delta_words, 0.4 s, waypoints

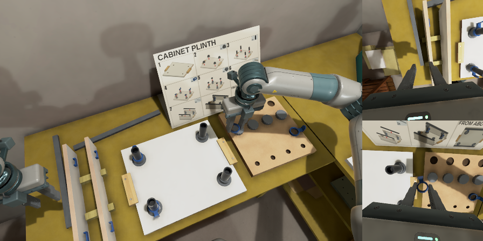R 192 707 424, 1 100 0, 96 -1 27, 37. L -393 649 150, 0 100 0, 93 0 38, 44. Base. Camera 817, -1 84 54, 100 1 0

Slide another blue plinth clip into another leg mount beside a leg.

R left 102 up 25 away 9 cw 12 close 10 L right 0 tipaway 0 B500500500
